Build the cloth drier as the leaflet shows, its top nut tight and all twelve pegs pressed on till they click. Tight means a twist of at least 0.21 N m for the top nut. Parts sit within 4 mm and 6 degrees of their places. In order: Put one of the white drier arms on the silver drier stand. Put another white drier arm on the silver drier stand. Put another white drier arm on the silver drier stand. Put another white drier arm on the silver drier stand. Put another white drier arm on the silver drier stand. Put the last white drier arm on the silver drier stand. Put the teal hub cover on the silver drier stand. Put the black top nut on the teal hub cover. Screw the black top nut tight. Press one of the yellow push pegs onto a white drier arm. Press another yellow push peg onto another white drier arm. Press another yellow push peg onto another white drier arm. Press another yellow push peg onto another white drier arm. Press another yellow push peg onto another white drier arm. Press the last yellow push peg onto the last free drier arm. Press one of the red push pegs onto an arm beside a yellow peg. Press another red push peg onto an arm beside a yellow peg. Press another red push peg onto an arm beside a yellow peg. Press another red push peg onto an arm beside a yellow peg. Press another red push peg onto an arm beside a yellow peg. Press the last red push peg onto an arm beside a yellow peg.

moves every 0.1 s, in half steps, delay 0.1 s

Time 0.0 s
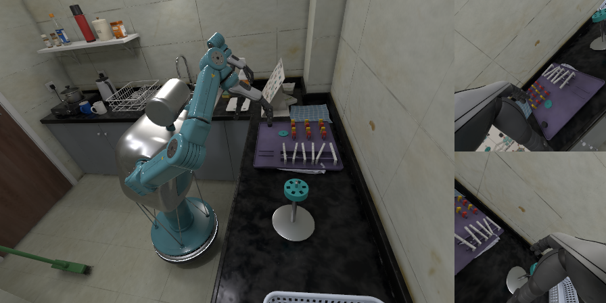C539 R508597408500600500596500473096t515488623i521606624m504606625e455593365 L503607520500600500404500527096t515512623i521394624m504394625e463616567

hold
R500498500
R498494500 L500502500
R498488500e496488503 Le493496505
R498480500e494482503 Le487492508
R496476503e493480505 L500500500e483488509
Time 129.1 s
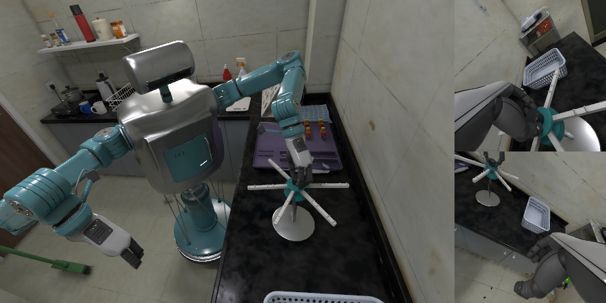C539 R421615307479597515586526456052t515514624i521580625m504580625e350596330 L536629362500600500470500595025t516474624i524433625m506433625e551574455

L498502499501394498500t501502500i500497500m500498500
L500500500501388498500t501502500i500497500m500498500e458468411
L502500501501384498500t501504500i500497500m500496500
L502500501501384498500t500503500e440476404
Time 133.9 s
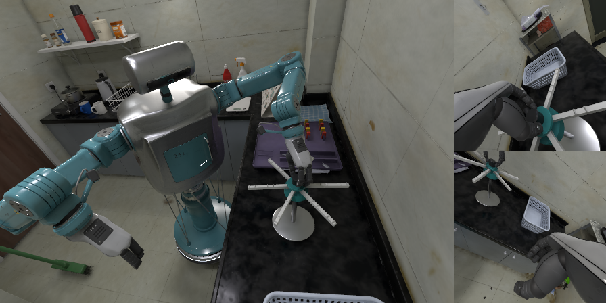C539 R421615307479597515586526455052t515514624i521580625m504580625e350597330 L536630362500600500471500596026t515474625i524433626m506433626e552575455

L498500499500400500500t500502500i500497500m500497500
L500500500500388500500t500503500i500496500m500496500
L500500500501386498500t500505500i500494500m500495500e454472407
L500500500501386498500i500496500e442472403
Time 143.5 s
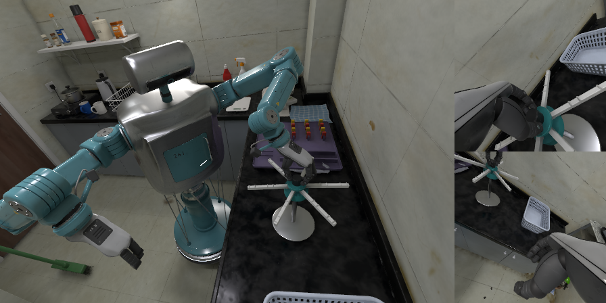C539 R421615307479597515586526456052t515514624i521580625m504580625e350596330 L536630362500600500414500551024t516473625i524434625m506433626e543566438

L500500500500608500500
L498498499498590499500e525532555
L500498497497550500500
hold
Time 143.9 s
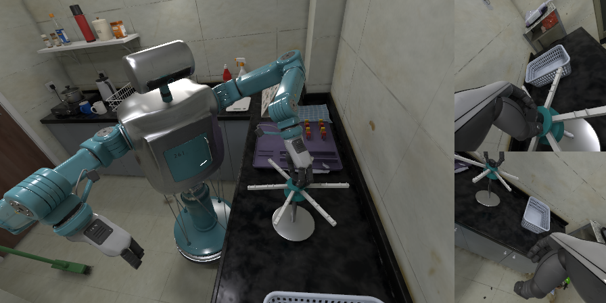C539 R421615307479597515586526456052t515514624i521580625m504580625e350596330 L536630362500600500467500595024t515473625i524434625m506434626e551573454

hold
hold
L500500500500502500500t500493498i499502499m500503499
L500500500500498500500t500499500i500501500m500501500
L498500499503462500500t500501500i500499500m500499500e496500476
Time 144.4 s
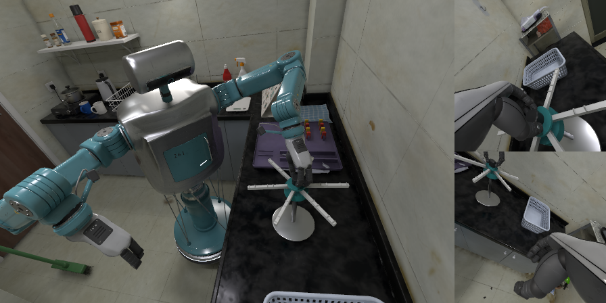C539 R421615307479597515586526455052t515514624i521580625m504580625e350596330 L536630362500600499471501596025t515473625i524434625m506434626e552574455

L498500499503420500500t500501500i500498500m500498500
L498500499500396500500t500502500i500498500m500498500
L500500500498388499500t501502500i500497500m500497500e461466418
L502500501501386498500t500506500i500494500m500494500
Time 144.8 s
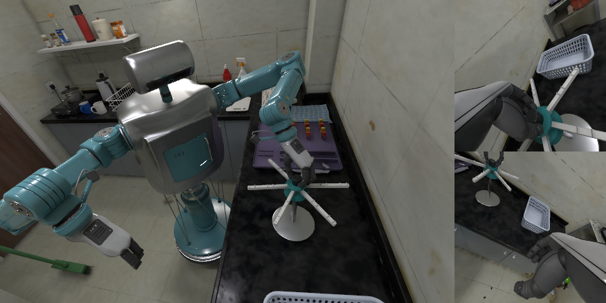C539 R421615307479597515586526455052t515514624i521580625m504580625e350596330 L535630362499600500430499571028t515475625i524432625m506431626e549572446

L502500501501386498500t500505500i500495500m500495499e440474404
L500502500501384498500t500503499m500497499
L500498500501384498500t500495500i500502500m501503500e442502416
L500502500503386500500t500493500i500505500m501505500e438504423
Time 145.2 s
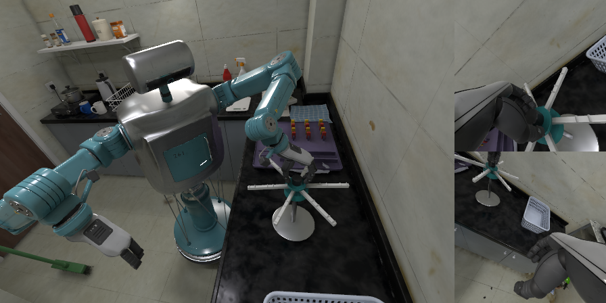C539 R421615307479597515586526456052t515514624i521580625m504580625e350596330 L536630362499600499400499494038t515480625i524427625m506426625e538567427

L500500500501390498500t500494500i500505500
L497498500501426498500t500494500i500505500m500506500e465514457
Lt500497500i500505500m500505500
L500500500500532500500i499501500m500501500
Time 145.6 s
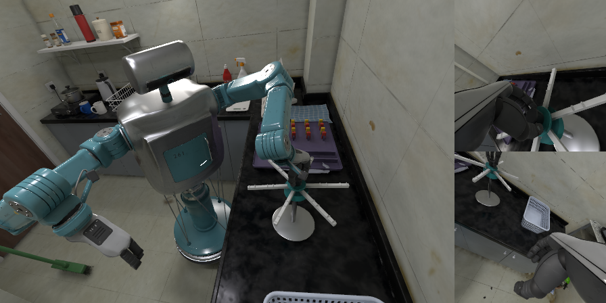C539 R421615307479597515586526455052t515514624i521580625m504580625e350596330 L536630362500600500430500428027t515474625i524432626m507431625e527570414

L500502500500582500500t500495498i499502499m500501498
L500500500500608500500t501490497i499504498m499503498e539468564
L500500500500612500500t501489497
L500500500500612500500i500505499m500505499
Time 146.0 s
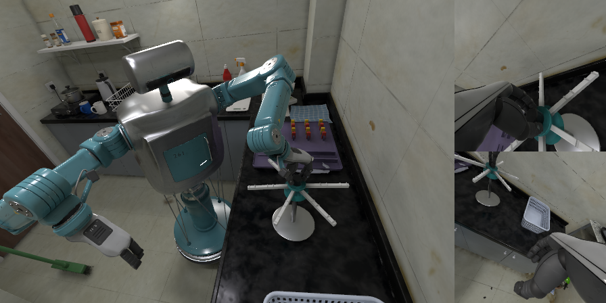C539 R421615307479597515586526456052t515514624i521580625m504580625e350597330 L535630362500600500405500469026t515473624i524432625m507432625e532566421

L502498501499610502500t500490498
L503498500499610502500
L501500498500610500500i499505499
L500500500500610500500e543534585
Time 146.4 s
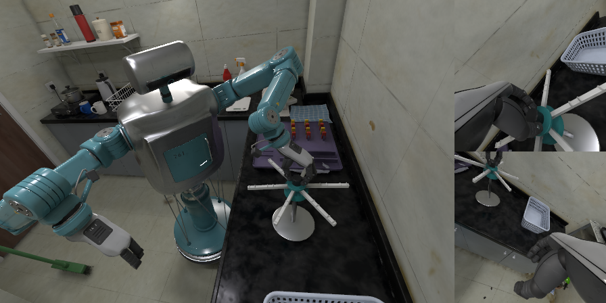C539 R421615307479597515586526456052t515514624i521580625m504580625e350597330 L536630362500600501413499549025t515473624i524433625m507432625e544567440

L500500500499606502500t500491498i499504499m500503499
L501498498499578502500t500496499i500502500m500502500
L501500498497536500500t500501500i501500500m500500499
L500500497500480500500t500501500i500499500m500499500e500504490
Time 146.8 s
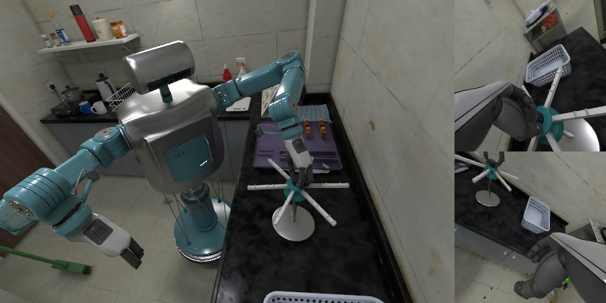C539 R421615307479597515586526456052t515514624i521580625m504580625e350597330 L536630362500600500468500595025t515473624i524433625m507432625e551574454

L498500499502428501500t500501500i500498500m500498500
L498502499500398500500t500502500i500497500m500497500
L500500500501388498500t500504500i500495500m500496500
L501500498501386498500t500505500m500495500e451468407
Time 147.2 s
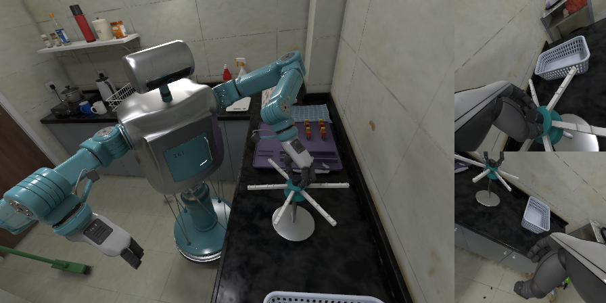C539 R421615307479597515586526456052t515514624i521580625m504580625e350596330 L535630362499600500426499567030t515476625i524431625m507430625e547571442

L500500500501384498500m500498500e442472406
L502500501501384498500t500502500m500499500e440484409
L500500500501386498500t500498500i500501500
L500500500502386497500t500493500i500505500m500505500e438502423
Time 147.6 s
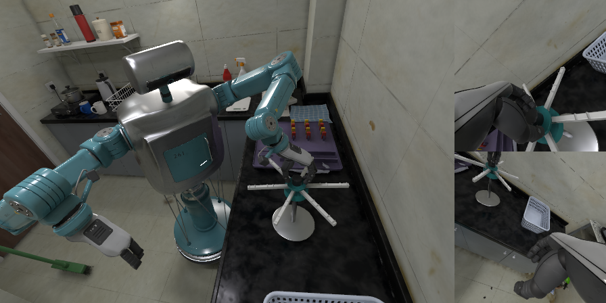C539 R421615307479597515586526455052t515514624i521580625m504580625e350596330 L536630362499600500400499498037t515480625i524427625m507427625e538567428

L499500502501386498500t500494500
L497498500501416498500t500494500i500505500m500505500e460514453
L500500500501464498500t500495500i500505500m500505500
L500500500500522500500t500500499i499500500m500505500
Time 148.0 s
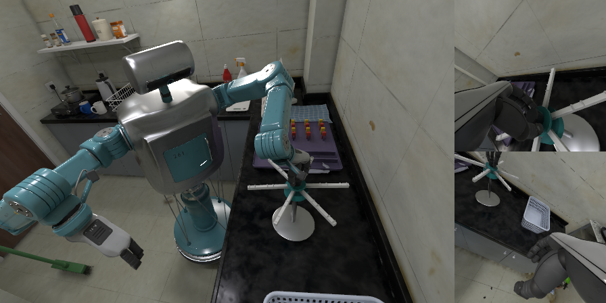C539 R421615307479597515586526455052t515514624i521580625m504580625e350597330 L535630362500600500430500429028t515474625i524432625m507431625e528570414

L502500501500574500500t501497499i499501499m500501499
L502500501500602500500t501493498i499503499m500502499
L500500500500610500500t501488497i500506498m500502498
L500500500500612500500t499488497i500505499
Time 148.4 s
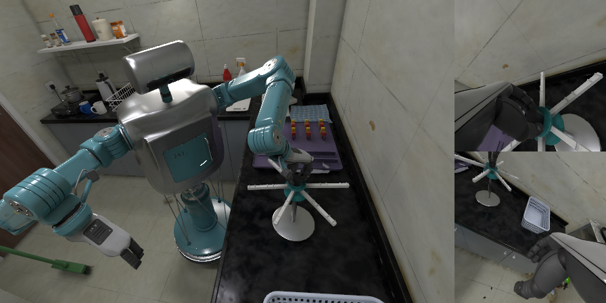C539 R421615307479597515586526456052t515514624i521580625m504580625e350597330 L536630362500600500407500464026t516474624i523433625m507433625e532567421

L500500500500612500500t499490498m500504499
L501498498499612502500e554510593
L501500498499612502500
L500500500499610502500
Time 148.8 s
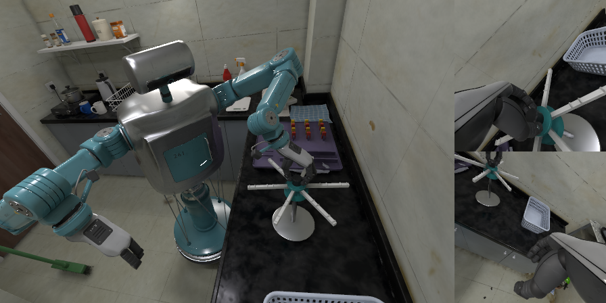C539 R421615307479597515586526456052t515514624i521580625m504580625e350597330 L536630362500600500411500546024t515473624i524434625m507433625e544567439

L500500500500606500500e534536573
L501500498500584500500t500495499i500502500m500502499
L501498498499546502500t500501500i500501500m500501500
L501500498499492502500i500499500m500499500e504512498
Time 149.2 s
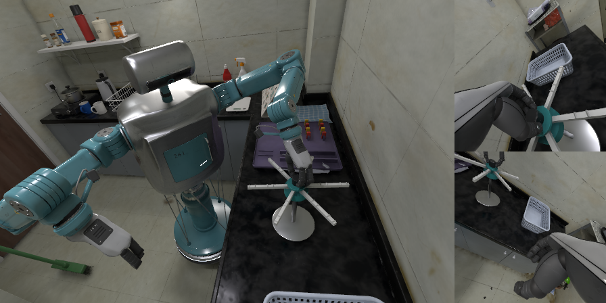C539 R421615307479597515586526456052t515514624i521580625m504580625e350597330 L536630362500600500466500594025t515473624i524434625m507433625e551574454

L498500499500436500500t500501500i500498500m500498500e490492464
L498500499502402501500t500501500i500497500m500497500
L500500500500390500500t500502500i500497500m500497500
L501500498501386498500t500505500i500496500m500496500e454470407
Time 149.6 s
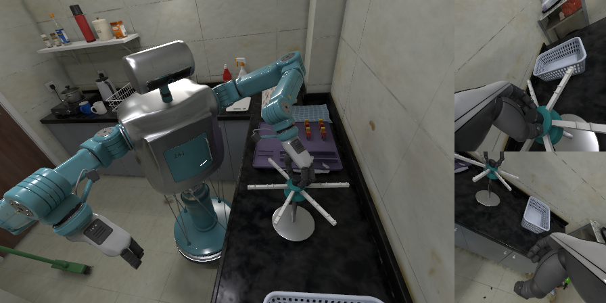C539 R421615307479597515586526455052t515514624i521580625m504580625e350597330 L535630362499600500436499577029t515475625i524432625m507431625e550573448

L500500500501384498500e443472401
L500500500502384497500i500497500e438480405
L502500501502384497500
L502500501501386498500t500493500i500505500m500505500e439502419
